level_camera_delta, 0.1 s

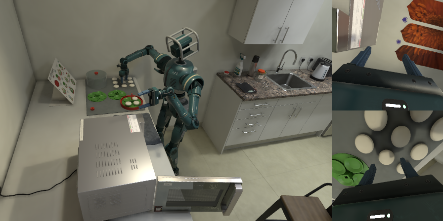R -307 1079 1926, 2 100 0, 43 -1 90, 68. L -76 748 1101, -83 9 -55, -9 -100 -3, 88. Base. Camera 2056, 7 59 81, 99 -11 0

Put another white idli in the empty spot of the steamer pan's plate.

R500503500500500501500 L500500500 B500500500
